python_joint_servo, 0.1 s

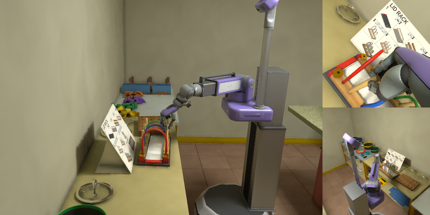R joints -45 93 109 -21 -61 35, 574 457 1037, 1 0 -100, 97 24 1, 5, tips 17 38 121, 24 57 122, 7 59 123, -8 29 64, -17 31 56. Torso joints 707. Base. Camera 657 2103 1659, -3 -96 -29, -100 2 2
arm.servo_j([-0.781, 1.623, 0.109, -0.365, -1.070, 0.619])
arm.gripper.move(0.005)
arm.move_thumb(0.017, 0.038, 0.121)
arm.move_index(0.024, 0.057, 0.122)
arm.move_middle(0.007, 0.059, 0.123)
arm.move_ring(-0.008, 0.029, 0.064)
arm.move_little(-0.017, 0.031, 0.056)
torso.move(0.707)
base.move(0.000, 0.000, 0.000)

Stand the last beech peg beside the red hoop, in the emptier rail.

arm.servo_j([-0.780, 1.619, 0.109, -0.365, -1.066, 0.619])
arm.gripper.move(0.000)
arm.move_thumb(0.018, 0.051, 0.116)
arm.move_index(0.022, 0.051, 0.120)
arm.move_middle(0.006, 0.050, 0.119)
arm.move_ring(-0.008, 0.028, 0.064)
arm.move_little(-0.017, 0.031, 0.057)
